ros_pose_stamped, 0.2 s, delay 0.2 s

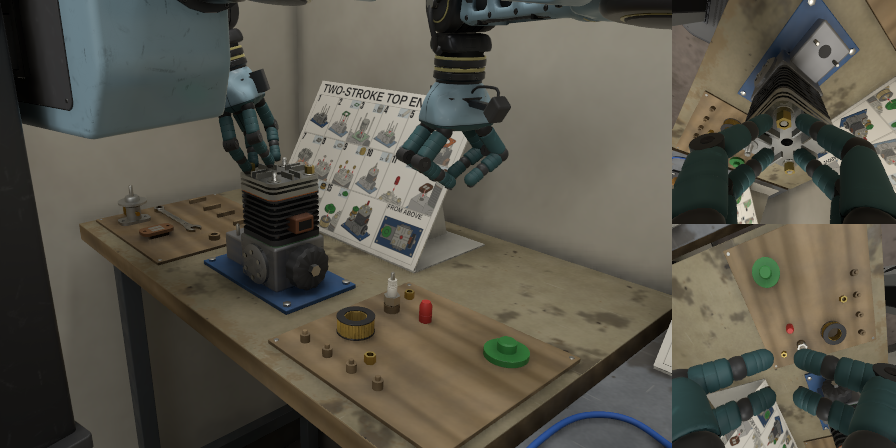R 382 -234 195, 0 1 -100, -87 50 0, 14, tips 19 -15 109, 19 15 109, -19 15 109, -19 -15 109. L 353 69 195, 14 -27 -95, 88 47 0, 19, tips 19 18 131, 19 -18 131, -19 -17 131, -19 17 131. Base. Camera -278 -561 412, 74 57 -34, 61 -79 0
right_pose: {position: {x: 0.3821, y: -0.2340, z: 0.1947}, orientation: {x: -0.499, y: 0.866, z: 0.002, w: 0.003}}
right_gripper: {position: 0.0142}
right_thumb: {thumb_x: 0.0186, thumb_y: -0.0152, thumb_z: 0.1090}
right_index: {index_x: 0.0186, index_y: 0.0152, index_z: 0.1091}
right_middle: {middle_x: -0.0186, middle_y: 0.0152, middle_z: 0.1088}
right_ring: {ring_x: -0.0186, ring_y: -0.0145, ring_z: 0.1089}
left_pose: {position: {x: 0.3527, y: 0.0691, z: 0.1952}, orientation: {x: 0.510, y: 0.846, z: -0.080, w: 0.133}}
left_gripper: {position: 0.0193}
left_thumb: {thumb_x: 0.0190, thumb_y: 0.0177, thumb_z: 0.1311}
left_index: {index_x: 0.0186, index_y: -0.0178, index_z: 0.1308}
left_middle: {middle_x: -0.0186, middle_y: -0.0173, middle_z: 0.1307}
left_ring: {ring_x: -0.0186, ring_y: 0.0174, ring_z: 0.1307}
base: {forward: 0.0000, left: 0.0000, turn_left: 0.000}

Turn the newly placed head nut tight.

right_pose: {position: {x: 0.3819, y: -0.2337, z: 0.1949}, orientation: {x: -0.499, y: 0.866, z: 0.002, w: 0.004}}
right_gripper: {position: 0.0144}
right_thumb: {thumb_x: 0.0186, thumb_y: -0.0153, thumb_z: 0.1089}
right_index: {index_x: 0.0186, index_y: 0.0151, index_z: 0.1092}
right_middle: {middle_x: -0.0186, middle_y: 0.0152, middle_z: 0.1087}
right_ring: {ring_x: -0.0186, ring_y: -0.0147, ring_z: 0.1090}
left_pose: {position: {x: 0.3527, y: 0.0697, z: 0.1954}, orientation: {x: 0.510, y: 0.846, z: -0.080, w: 0.133}}
left_gripper: {position: 0.0093}
left_thumb: {thumb_x: 0.0190, thumb_y: 0.0118, thumb_z: 0.1311}
left_index: {index_x: 0.0186, index_y: -0.0138, index_z: 0.1308}
left_middle: {middle_x: -0.0186, middle_y: -0.0133, middle_z: 0.1307}
left_ring: {ring_x: -0.0186, ring_y: 0.0134, ring_z: 0.1307}
